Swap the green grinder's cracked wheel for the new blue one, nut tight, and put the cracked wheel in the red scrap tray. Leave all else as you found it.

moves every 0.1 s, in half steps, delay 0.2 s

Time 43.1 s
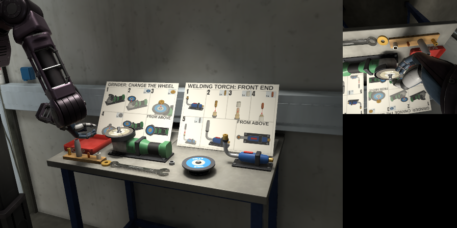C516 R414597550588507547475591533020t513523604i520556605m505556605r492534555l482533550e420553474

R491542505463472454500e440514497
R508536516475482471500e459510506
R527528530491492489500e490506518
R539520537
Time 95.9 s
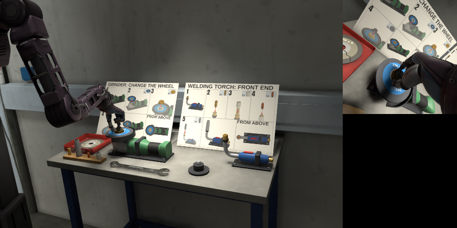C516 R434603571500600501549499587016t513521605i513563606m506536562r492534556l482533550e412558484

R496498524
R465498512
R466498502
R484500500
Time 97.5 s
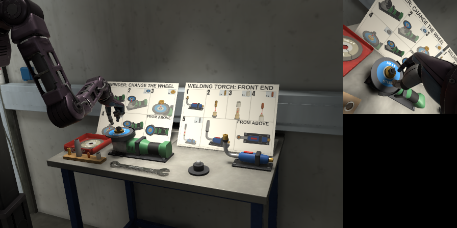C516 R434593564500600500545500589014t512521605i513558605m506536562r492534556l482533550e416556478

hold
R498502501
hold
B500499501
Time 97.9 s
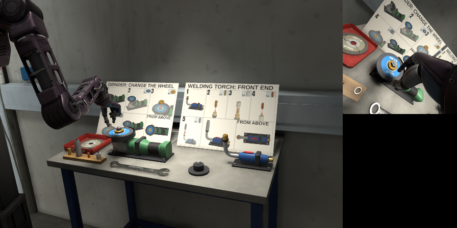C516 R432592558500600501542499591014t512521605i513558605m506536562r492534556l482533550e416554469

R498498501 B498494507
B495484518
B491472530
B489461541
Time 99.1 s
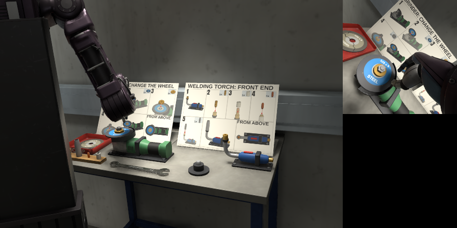C516 R446592569500600500512500599014t512521605i513558605m506536562r492534556l482533550e455554479

B496487514
hold
hold
hold
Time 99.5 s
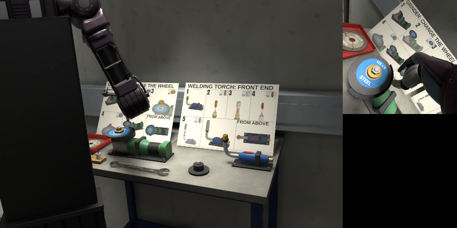C516 R448592572500600500505500600014t512521605i513558605m506536562r492534556l482533550e465554484

hold
hold
hold
hold
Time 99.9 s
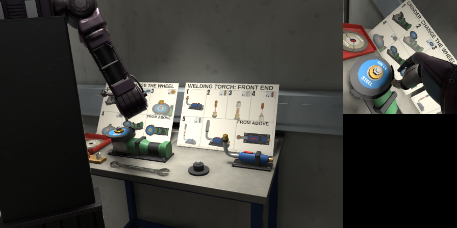C516 R447592572500600500506500600014t512521605i513558605m506536562r492534556l482533550e466554484

hold
Ri500501501
Rt500496500i499506501
Rt500486501i499516501
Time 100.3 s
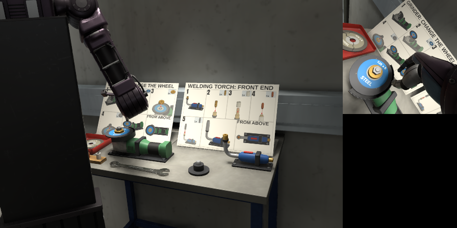C516 R447592572500600500505500600014t512521605i513558605m506536562r492534556l482533550e466554484

R500500500t501476500i500524499
Rt501473498i501524498
Ri501517497
hold
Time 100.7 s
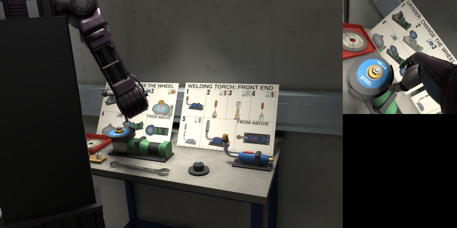C516 R448592572500600500506500600040t512504606i512577606m506536562r492534556l482533550e466554484

Rt500496499
hold
R500500496t500505501i500495501
R507508473500506500500t500511499i500489494
R514514445500512500500t500515493i500489491
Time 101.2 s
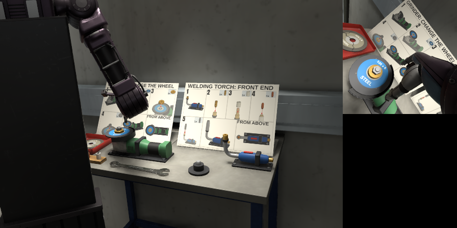C516 R448592572500600500505500600059t513490603i513586605m506536562r492534556l482533550e466554484

R519518423500516500500t500514488i500492489
R523522414500518500500t500510488i500492489
R525524413499520498500t501511492i501490494e499466417
R524524416499520498500t500506499i500499500e516456425
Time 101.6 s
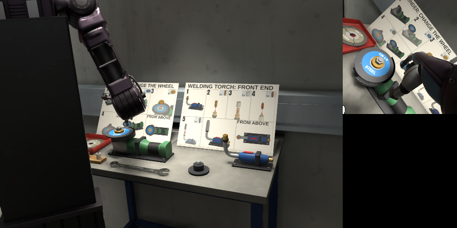C516 R451595562500600500513500599037t513505598i513573598m506536562r492534556l482533550e464552473

R524524416499518498500t500509498i501492497m500500499r500500498l500500499e524448432
R524524416500518500500t500503499i500497498m500500501r500499500l501500500e516446434
R524526416500518500500t500509497i502487495m500500499r500500499l500500499e512448442
R522528419500518500500t501500500i500500501m500500501r500500501l500500501e511452452
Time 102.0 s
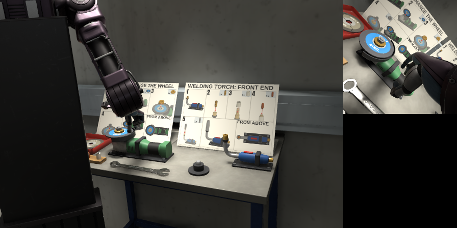C516 R456600544500600500527500596024t513515592i513566593m506536562r492534555l482533550e466543456

R515536440499514498500t500503499i501494499m500500499r500500499l500500499e510468473
R511546463499508498500t500497501i499505502m500500501r500500501l500500501e502490492
R504552484500504500500e493508504
R500554496e494518513
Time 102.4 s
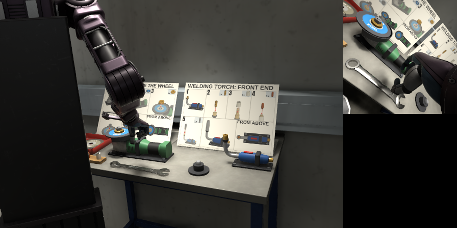C516 R461606527500600500538500592015t514519590i514559591m506536562r492534555l482533550e468533446

R497552499e501518521
R498546501t500499500
R498528501
hold
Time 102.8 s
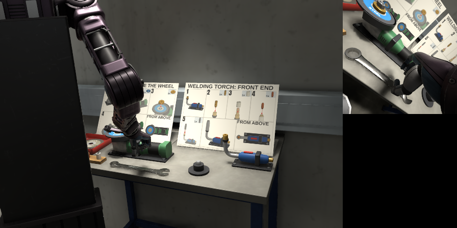C516 R462617525500600501540500592019t514518591i514562592m506536563r492534556l482533550e467536449

hold
R498500501
hold
hold
hold
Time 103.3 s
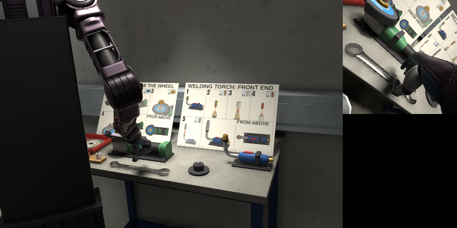C516 R462621525500600500540500592019t514517591i514562592m506536563r492534556l482533550e466538450

hold
hold
R497500502
hold
R497500502
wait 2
R497518502e504508511
R495536503e503516521
R496538505
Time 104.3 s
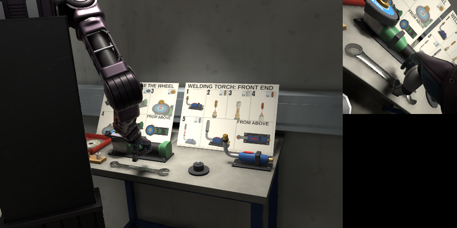C516 R462621525500600500540500592019t514517591i514562592m506536563r492534556l482533550e466538450

R497534502
R496528500
R496524500e499510514
R498522501e506508517
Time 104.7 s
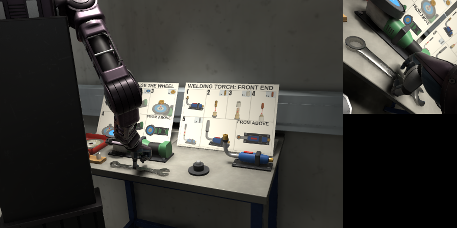C516 R462629525500600500540500592020t514517591i514562592m506536563r492534556l482533550e465541454

R501522502e504508514
R498514501
R496504500
hold
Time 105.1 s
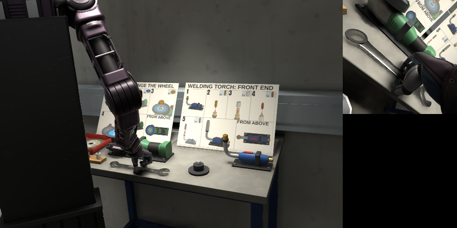C516 R462634526500600501540499592019t513517590i514562591m506536563r492534556l482533550e464543456

Rt501505500i501495500
hold
hold
Ri500496501
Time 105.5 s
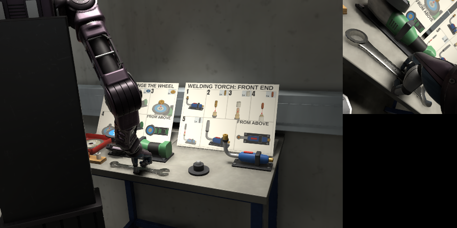C516 R462634526500600501540499592017t514519590i514560591m506536563r492534556l482533550e464544457

Ri500496501
Ri500496501
Rt499497500
Rt500502499i500498499m500500499r500500499
Rt500505498i500496498m500500498r500500498l501500498
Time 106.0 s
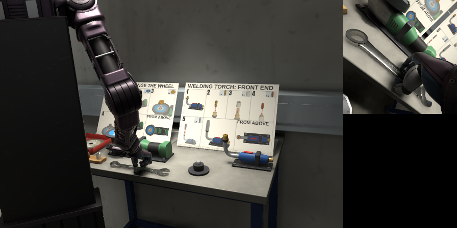C516 R461634526500600501540499592012t514521591i515555591m506536563r492534556l482533550e464544457

Rt501508497i501494497m500500497r500500497
Rt500506498m500500497
Rt500507498i501492497m500500497r500500498l501500498
Rm500500497r500500498
Rr500500498l500500498
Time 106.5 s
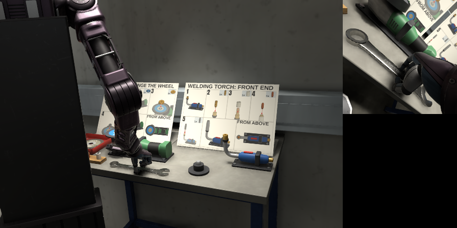C516 R461634525500600501540500592009t514523590i515554590m506536560r492534553l482533548e464544457

Ri501493498m500500497r500500498l500500498
hold
Rm500500497r500500498l500500498
R498500501
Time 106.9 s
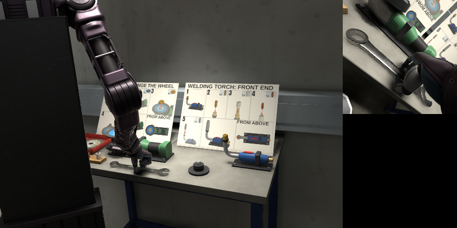C516 R461634525500600500540500592009t514524590i515554591m506536556r492533551l482533546e464544456

R498492501
R498484501m500501499r500501498l500501499
R499480503i502492496l500501499
R498478501
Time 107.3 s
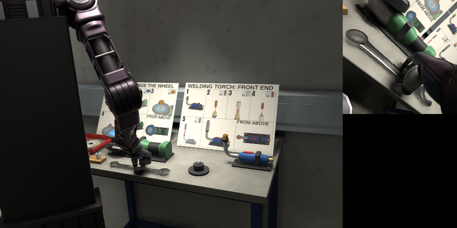C516 R461633525500600500540500592009t514524590i515554592m506536554r492533549l482533544e464543456

R497472502
R498466501
R499446503
R498424501t501506498r500501499l500501499
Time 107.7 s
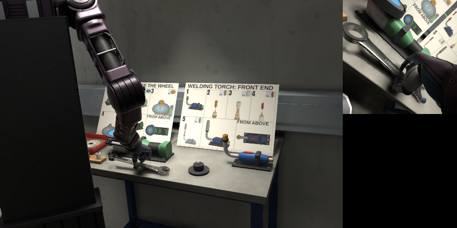C516 R461628525500600500540500592009t514524590i516554591m506537553r492534548l482534544e467541455

R497408502e544454483
R497406502500496500500e549450489
R500422507500480500500
R500444512500462500500
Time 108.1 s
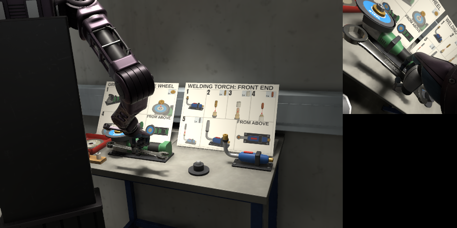C516 R462612525500600500540500592010t514523591i516554591m506537553r492535547l482535543e473534451

R499466514500450500500
R500480516500444500500
R500486516500440500500
R500486516500440500500
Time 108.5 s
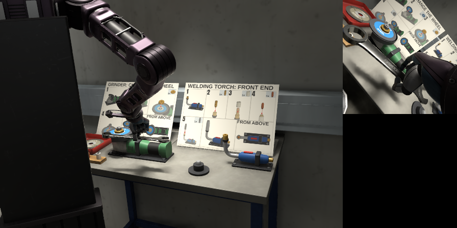C516 R462601527500600500512500599010t514523591i516554591m506537553r492535547l482535543e488522455

R499490514498442501500
R499492514497446499500e533470550
R499494517499446498500e516486530
R500494519501442502500e520482544
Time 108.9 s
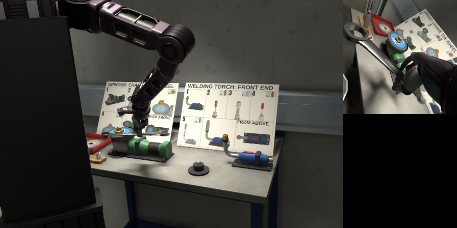C516 R463599530500600500469500595010t514523591i516554591m506537553r492535547l482535543e502511470

R501496521501440502500e530470580
R502498522500442500500e533456613
R500500523500444500500e527444650
R499500522500448500500e510440669
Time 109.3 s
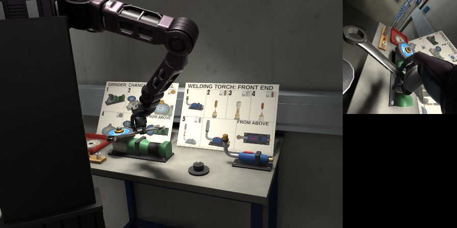C516 R463599534500600500433500574010t514523591i516554591m506537553r492535547l482535543e506507480

R497500518500454500500e493452647
R499496514500462500500e485468603
R503494510500468500500
R504496507499468498500
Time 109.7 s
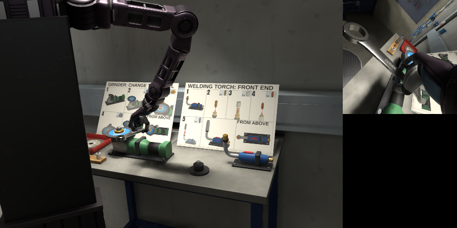C516 R463599539500600501411499545010t514523591i516554591m506537553r492535547l482535543e509497511

R501498509499466498500
R501500513498462501500
R500500516498456501500
R501500521499450498500t502506497r499501500
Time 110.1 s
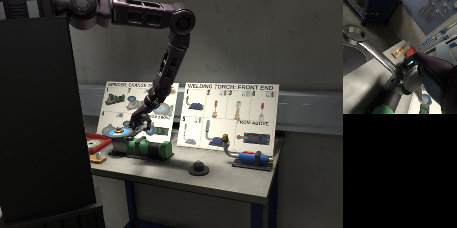C516 R464599541500600501403499522010t514523591i516554591m506537553r492535547l482535543e507495519

R502500527501444497500
R504500530499442498500e486530520
R503500533499442498500
R502498534500442500500
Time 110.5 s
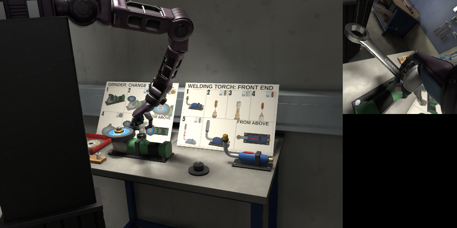C516 R465599546500600500401500485010t515523591i516554591m506537553r491536547l482535543e506499521

R502500531500440500500
R502498531500440500500
R501498532500440500500
R502500534500440500500
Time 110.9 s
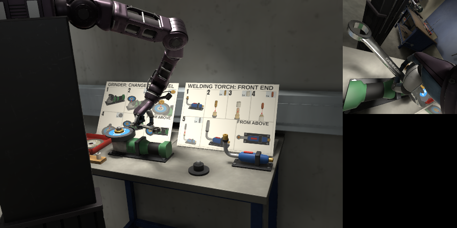C516 R466599553500600500417500444010t516523591i516554591m506537553r491536547l482535543e502507526

R502500531500440500500e465524539
R500500528502446499500e467510543
R500498523502456499500e473502540
R499498514500472500500e482500527
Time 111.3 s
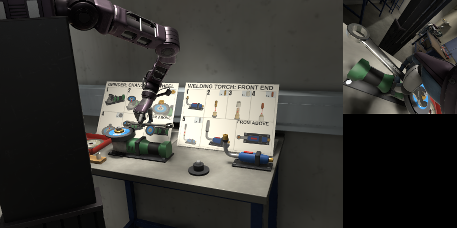C516 R467600560500600500448500415010t516523591i516554591m506537553r491536547l482535543e495514533

R499498505500488500500e492498514
hold
hold
hold
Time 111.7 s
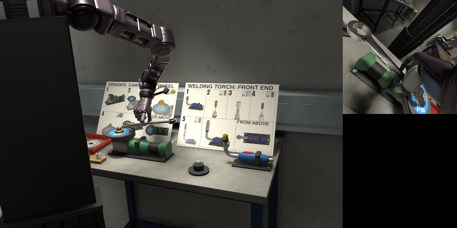C516 R468600563500600500463500407010t516523591i516554591m506537553r491536547l482535543e491514539

hold
hold
R498498497
R500496496t499506497i500493497
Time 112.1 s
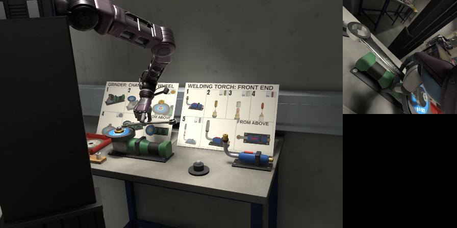C516 R468600563500600500463500407010t516523591i516554591m506537553r491536547l482535543e491513539

hold
hold
hold
R496510498500496500500e492502510
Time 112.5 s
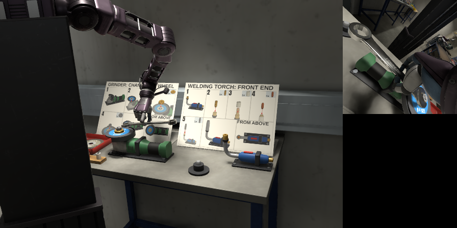C516 R468600562500600500463500407010t515523591i515554591m506537553r491536547l482535543e491513539

R495520499500494500500e485506514
R495522499e485510514
R495520499e487510510
R496518498e490510506
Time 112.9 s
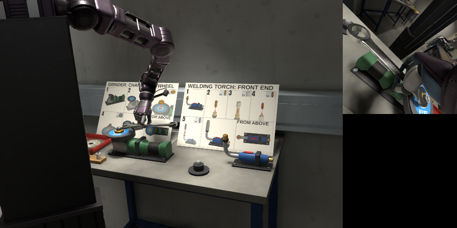C516 R467603562500600500466500406010t515523590i515554591m506537553r491536547l482535543e490514540

R497516499e488510507
R499510498e492504507
R497502499e495498508
hold
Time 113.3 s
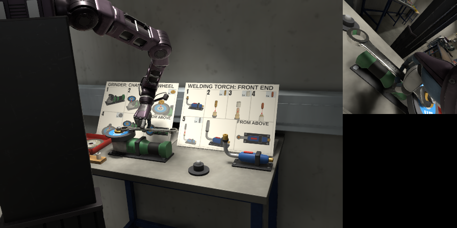C516 R467607562500600500466500406010t515523590i515554591m506537553r491536547l482535543e487516542

hold
hold
R490498499
R481498500500502500500
R475498501
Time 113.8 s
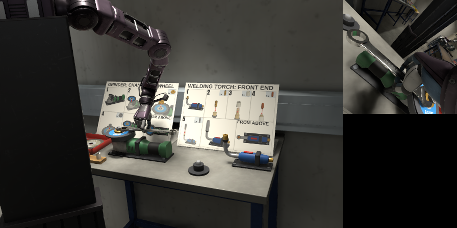C516 R467607562500600500466500406010t515523590i515554591m506537553r491536547l482535543e486516543

R475498501
R475498501
R479498501
R486498499
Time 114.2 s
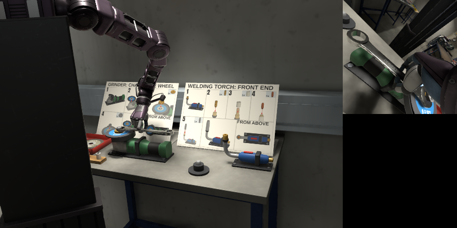C516 R463607563500600500465500406010t515523590i515554591m506537553r491536547l482535543e485516544

hold
hold
hold
hold
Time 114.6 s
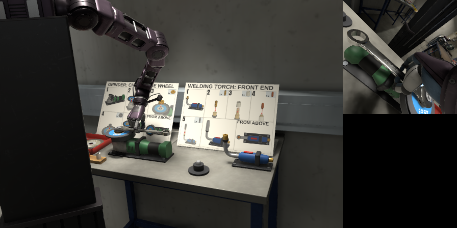C516 R460607563500600500465500406010t515523590i515554591m506537553r491536547l482535543e484517544

R497500499501500502500
R497504499504500507500
R497510499506500513500
R497512499507500515500
R496514500507500515500
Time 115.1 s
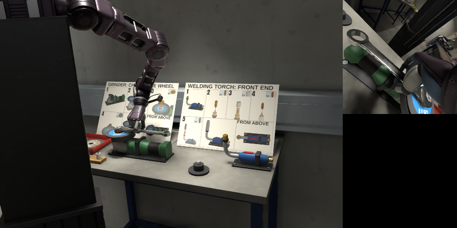C516 R460608563497600501465500406010t515523590i515554591m506537553r491536547l482535543e484517544

R496510500506500513500t498506497i501492497
R495506499505500509500
hold
hold
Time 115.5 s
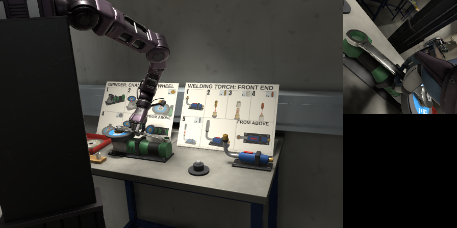C516 R460611563486599505465500406010t515523590i515554591m506537553r491536547l482535543e485519542

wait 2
R495504499t500503499i501496499
Rt500499500i500499500
Rt500498500i500502500
Rt499495501i499504500
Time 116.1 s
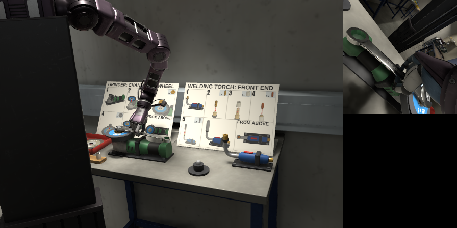C516 R460611563485599506465501406009t515523590i515554591m506537553r491536547l482535543e485519542

Rt499495500i500505500
Ri499504500
Rt500499499i500503500m500499503r500500502l500499503
Rm500500505r500499503
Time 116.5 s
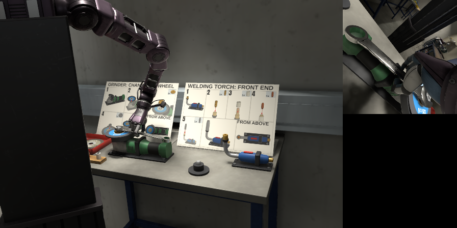C516 R459612564485599506465501406016t514519591i514557591m506537553r491536547l482535543e485519542

R502486499t500501500i500501500m500500506r501497504l501498505
R505466497m500500505r500499505l500500503
R518458491m500500504
R536464483m500500503r500500503l500500501
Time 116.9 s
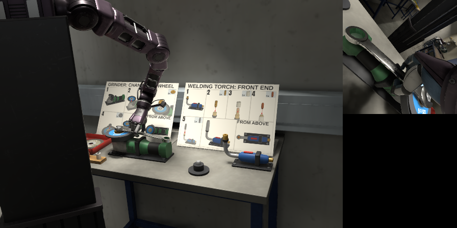C516 R459611563485599506465501406018t514518590i514560591m506537557r491535550l482534546e486519542

R548476478r500500502l500500501
R549488477498500501500
R536494483r500500501l500500501
Rr500500501
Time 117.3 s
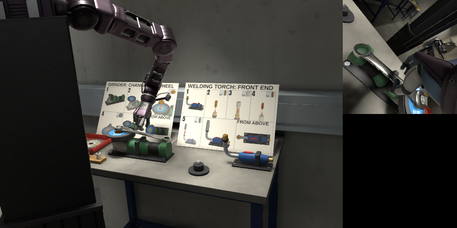C516 R466604561485599507465501406018t514518590i514560591m506537562r492534554l481534548e492512538

Rl501500501
R497500499
Rl501500501
Rt500499501i500501502m500500501
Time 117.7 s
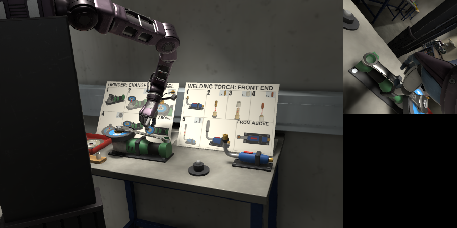C516 R471603559485599506465500406018t514518590i514560591m506537562r492534555l481534549e494510537

Rt500495507i499507509m499500510r500499504l500499501
Rt500485513i501518513m498508527r499501521l501497511
Rt499477512i502523511m498532540r498523543l499506531
Rt500477507i504519505m498550533r498548542l496533540
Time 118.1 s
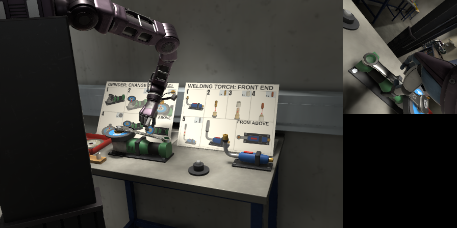C516 R471603558485599506465500406022t514516594i513565597m505536567r492533558l482533550e494511537

Rt499485501m500545517r499549526l492554526
Rt499493499i502504499m500523502r500534506l495546508
Rm500510499r500517499l498527494
Rr500509499l500510495
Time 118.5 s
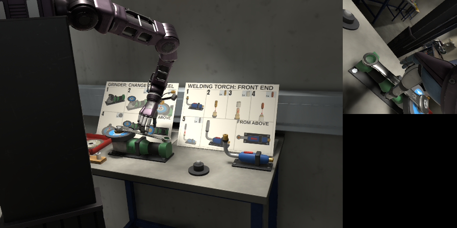C516 R471603558485599506465500406081t514491604i517587605m503584606r490577604l477571592e494511537

hold
hold
R507512496499502498500t500514501i500491500m500489500r500490500l500490504
R513524494t500516501i500490500m500488500r500489500
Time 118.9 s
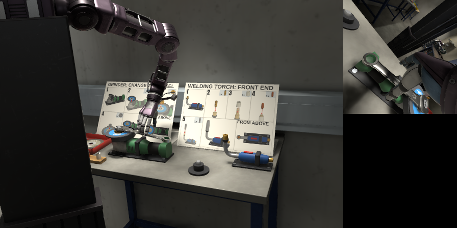C516 R471603559485599506465500406081t513490603i517586605m503589605r490589603l477585587e494511537

R510528494499502498500m500488500r500490499l500488504
R504524495t500511500i501491499m500488500r500490499l500488501
R499520498t500513500i501489500m500488500r500489500l500491499
R496518500t500513500i500488500m500488500r500488500
